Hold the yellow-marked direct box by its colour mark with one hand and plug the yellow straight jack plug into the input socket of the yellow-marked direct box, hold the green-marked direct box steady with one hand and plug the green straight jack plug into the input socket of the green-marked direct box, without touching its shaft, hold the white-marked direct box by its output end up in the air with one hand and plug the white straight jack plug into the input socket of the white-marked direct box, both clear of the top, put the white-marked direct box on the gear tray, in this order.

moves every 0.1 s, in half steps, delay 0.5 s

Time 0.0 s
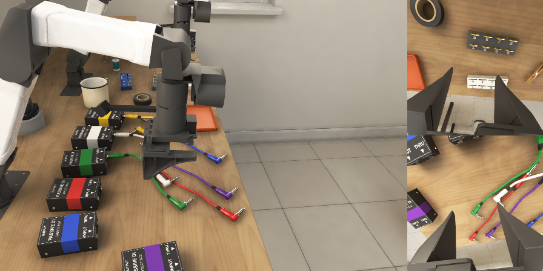C534 R473614380497600500498499600075 L470616528498600499498501600075

hold
R499500504500494500500 L498500493497500500500
R494500513500486497500 L493502483494500500492
R486502525500472494500 L486506467490500502500
R477502541501456490500 L479510445485502502492
R471502554499438486500 L475512422479504503500
R466504563496426483500 L468510409473502503492
R462506568494420482500 L466512402470502503500
R459506568492420482500 L466514399469502502492
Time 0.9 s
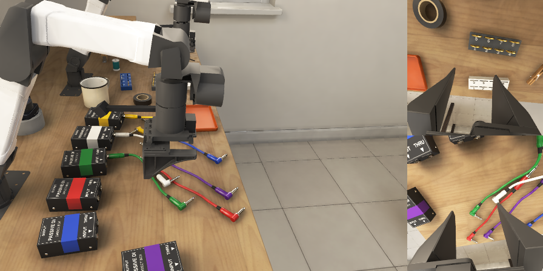C534 R473615382498600500492500600075 L470616526498600497498503600067

R457508568489418482500 L466516396468504504500
R457508571486418483500 L467514395468504504492
R457508571483420483500 L466514396470502503500
R460506574482420481500 L462516398470502503494
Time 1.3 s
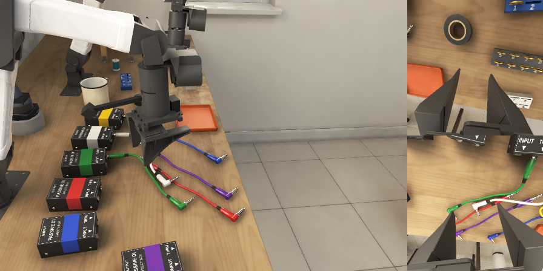C534 R467616393507600500451503587075 L464619511495598482500518598051

R464506572479420482500 L464516405470502503500
R465506570476420482500 L467514416473502503500
R465506568475420483500 L476510436480502501500
R462506571475422483500 L480504456486502501500
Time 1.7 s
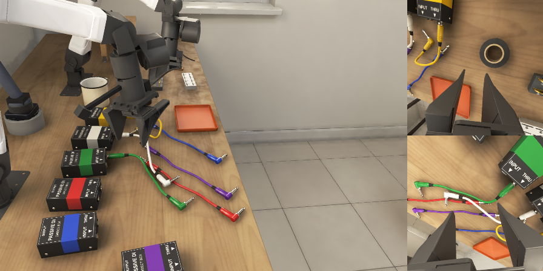C534 R457618409519598500411518542075 L457623488491591460501541591035

R463506573472424484500 L488500474
R463508573469424481500 L493498486496500499497
R462512571465424483500 L497496495498500499497
R461514569462424483500
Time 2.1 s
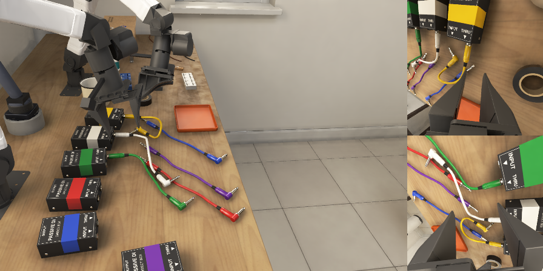C534 R450619424531595499406530486075 L451626472489583445501556583029

R462512571461426484500 L498498499497500500497
R461512569459428483500 L498496499497500500497
R462510568461432484500
R468506565464440487500
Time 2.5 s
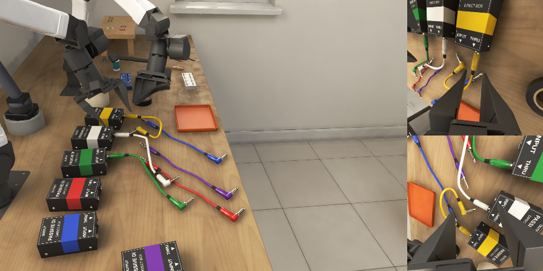C534 R443620438542591500431532435075 L450626469489581442501558581029

R477502554472454489500
R484500539479468490500
R490500523487482494500
hold
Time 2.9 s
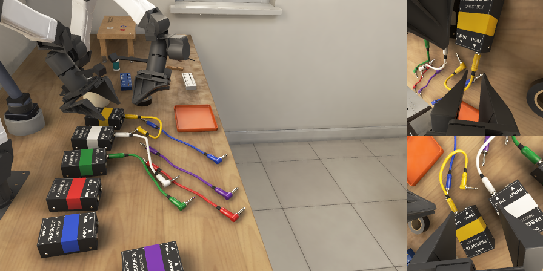C534 R435623451552585499474515405075 L450626469488580442501559581026

hold
hold
R497510500502500501500 L497506495501500498500
R493522499503502503500 L495516488501500496500
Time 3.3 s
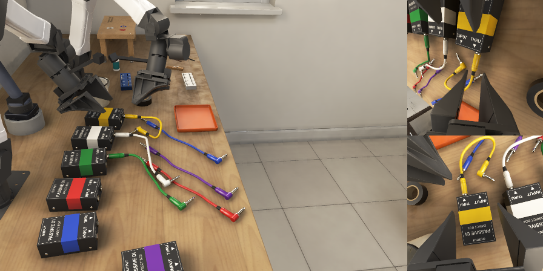C534 R432623459557582499496501400075 L450626469488580442501559581026

R490538499503504503500 L492528482502498494500
R492546501503504503500 L489534480504498495500
R494550500 L489534480
R497546500 L493530481
R498540499 L496528483502500501500
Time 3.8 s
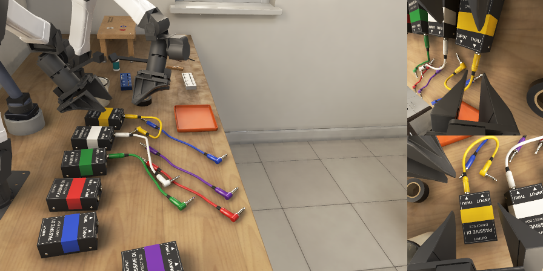C534 R432623460557582500497501400075 L450627468488581442501559581026

R498534499 L495524488
L495518493
hold
R497506500
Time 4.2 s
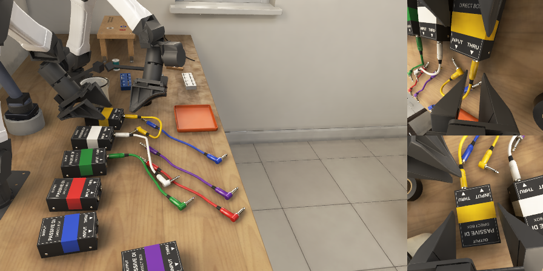C534 R430632460556583500495503400075 L448633464491582443502557582026

R498506499499500502496
R497506500
R496504502499500502484
R500502500500500500500
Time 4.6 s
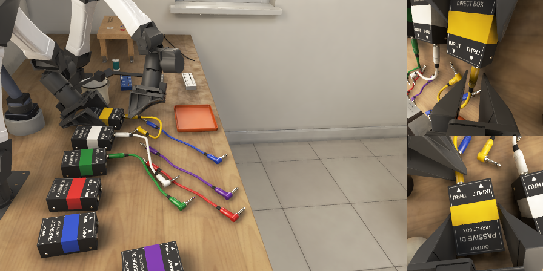C534 R430636459556583500495504400075 L447636462491582443502557582026

R502498501 L500504500503500500474
L502502501501500498500
L505500504
hold
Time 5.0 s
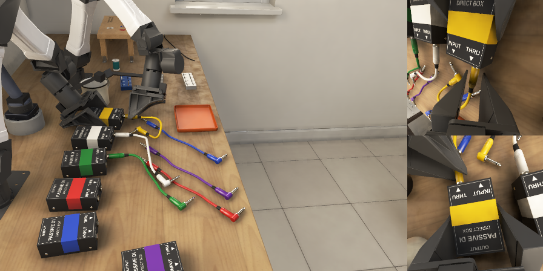C534 R430637459556583500495503400065 L447636462491582443502557582026

hold
R470532495494496519500 L568486495495494472500
R444560491490492533500 L631470489490486444500
R434568490489490540500 L678452488486480424500
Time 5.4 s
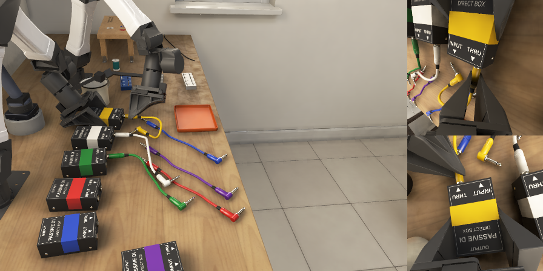C534 R430637460556583500495503400065 L448636462491582443502557582012

R426570491489488543500 L713436484482476410500
R424570490488488545500 L721436483482478408500
L726438481482478410500
R427570490487488542500 L724442483484480415500
R430566492489490540500 L706448486485484426500
R445558487488492532500 L642464486489490458500
R462548486489496525500 L575476483491498489500
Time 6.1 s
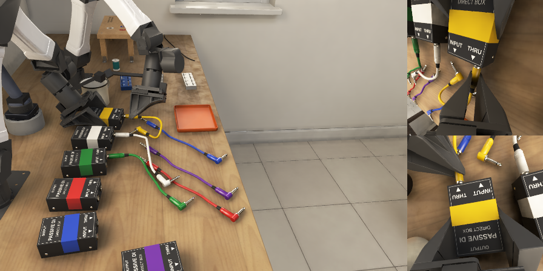C534 R429637460555584500496503400065 L450636462494582443503557582012

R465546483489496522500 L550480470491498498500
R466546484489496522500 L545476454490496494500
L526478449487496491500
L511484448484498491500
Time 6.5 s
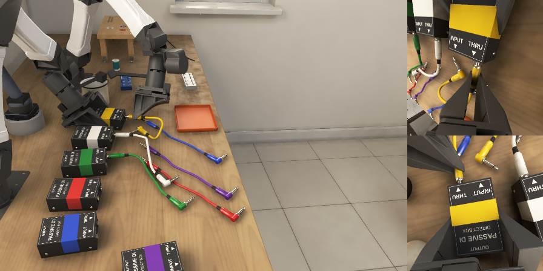C534 R431637459555583500494503400065 L454636461492582443503558582012

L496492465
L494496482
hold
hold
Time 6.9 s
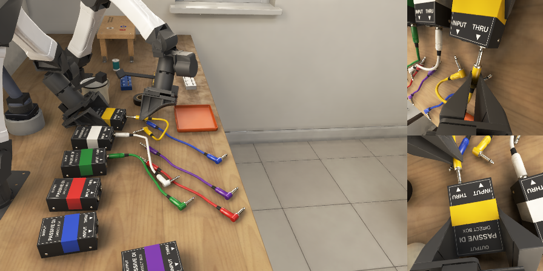C534 R432637459556583499493504400065 L457636460487582444501556583012

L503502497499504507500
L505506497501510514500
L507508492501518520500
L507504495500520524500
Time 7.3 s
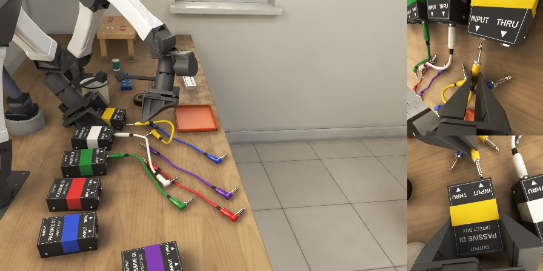C534 R432637459556583499494503400065 L458634453491579439503561579012

L504502495500520524500
L501500496499518523500
L494496495
L484490491498506506500
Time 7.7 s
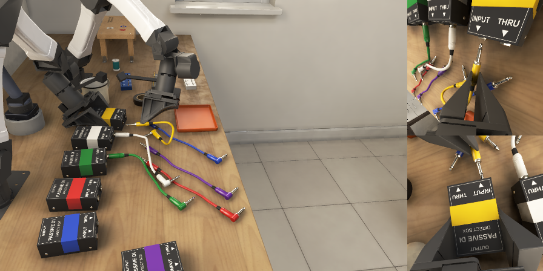C534 R432637459556583499494503400065 L458635453486579440502561580012

L479490497500502503500
L472494499500502506500
L463494500502502507500
L464490498502500507500
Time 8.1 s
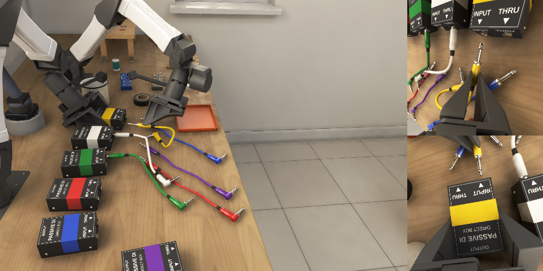C534 R432637459556583499494503400065 L459636452466576444504561579012

L462490498502502510500
hold
hold
L489500498504502511500
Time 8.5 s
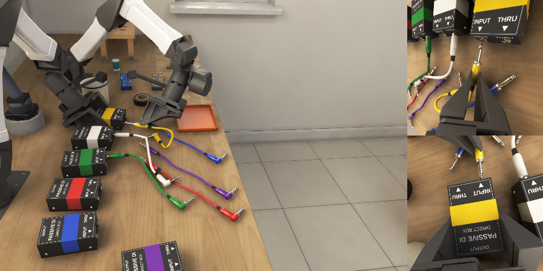C534 R431637459556583499494503400065 L455635452462575445504561579012

L511504499502500507500
L514506502
L503502505
L495494503497500503500
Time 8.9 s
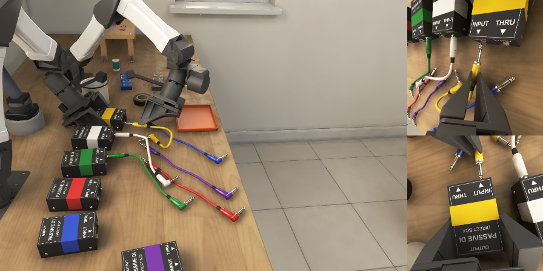C534 R431637459556583499494503400065 L455635452465575444505561579012

L487490499497500500500
L477490502500500503500
L473488503500500506500
L467488501502502507500
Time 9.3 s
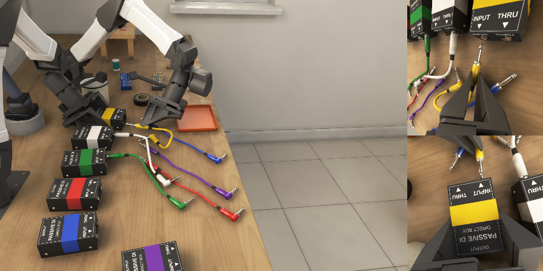C534 R431637459556583499494503400065 L457636452463575445505561579012

L462490501501502508500
L465490501
hold
hold
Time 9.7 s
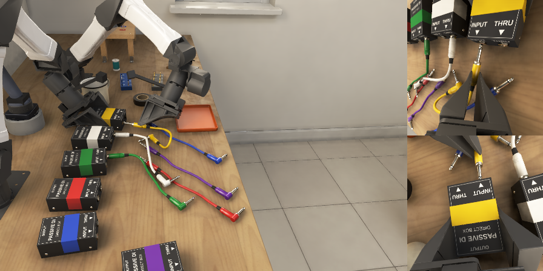C534 R431637459556583499494503400065 L454635452462574445504561579012

L490490505502496501500
L513486506501488487500
L525482508500482479500
L523484507500480479500
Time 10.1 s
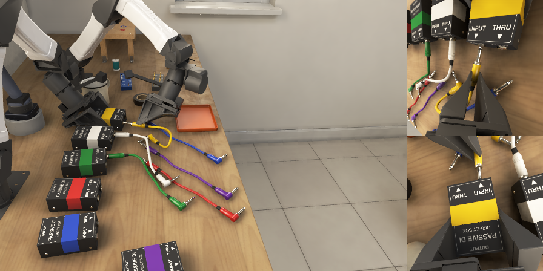C534 R431637459556583499494503400065 L454635452464575444506562579012

L516498500
L505514491
L499510492500496497500
L491500495500498497500
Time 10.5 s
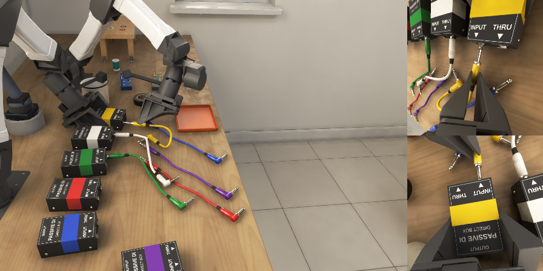C534 R431637459556583499494503400065 L456634453472577443506561579012

L480496496500500500500
L473496498
L466496500500500506500
L455496503501502511500
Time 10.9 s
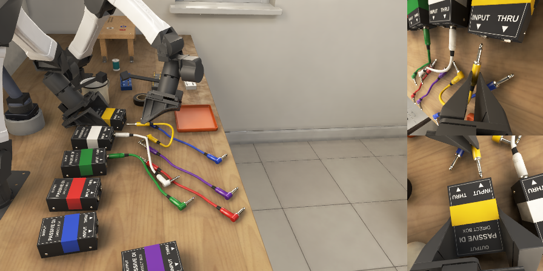C534 R431637459556583499494503400065 L458635452482579441505561579012

L456496504
L456498504504504514500
hold
hold
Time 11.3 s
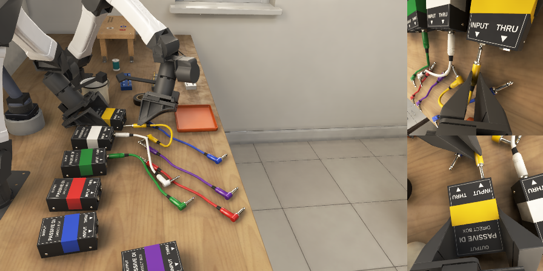C534 R431637459556583499494503400065 L455635452483579441505561579012

L489498501504502511500
L513498498502500507500
L521498500500500506500
L512496505
L500494506499500504500
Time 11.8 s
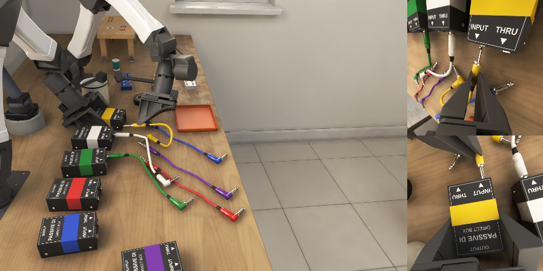C534 R431637459556583499494503400065 L455635452485579440506561579012

L490492502
L478494504
L471496506499500504500
L465496504499502507500
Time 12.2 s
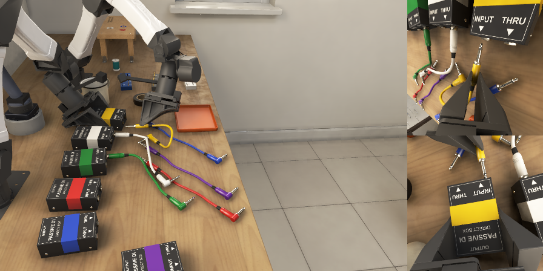C534 R431637459556583499494503400065 L458635451484579440505561579012

L456496504502502513500
L458494503
hold
L462494501502504515500
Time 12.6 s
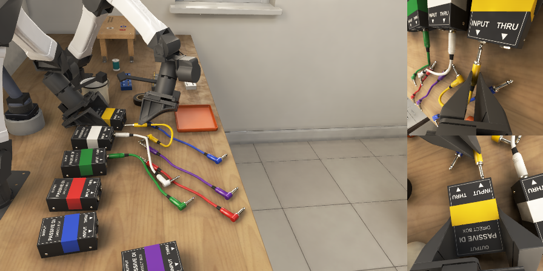C534 R431637459556583499494503400065 L456635452483578440505561579011

hold
L462494501
R470544482489498519500 L452494503504504520500
R486538477488500514500 L406492511508508536500
